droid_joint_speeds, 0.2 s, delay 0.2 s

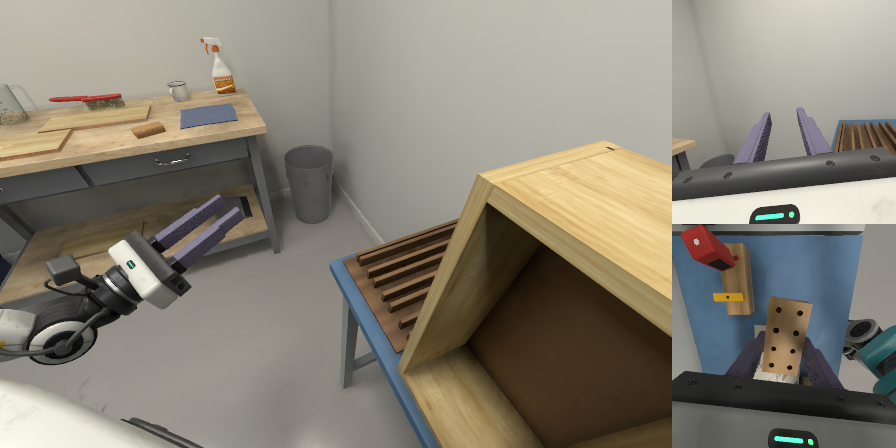R joints 81 127 -49 120 -67 115 -34, 149 -514 271, 0 0 -100, -56 83 0, 60. L joints 61 102 -112 132 -100 -54 161, 420 323 213, 92 -35 18, -36 -93 0, 44. Torso joints 396. Base. Camera 149 27 503, 70 24 -68, 33 -94 0

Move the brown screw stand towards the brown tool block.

[-0.69, 0.02, 0.56, -0.66, 0.11, -0.06, -0.42, 0.61, 0.01, 0.02, 0.02, 0.02, 0.01, 0.03, 0.00, 0.66, -0.007, 0.000, 0.000, 0.00]
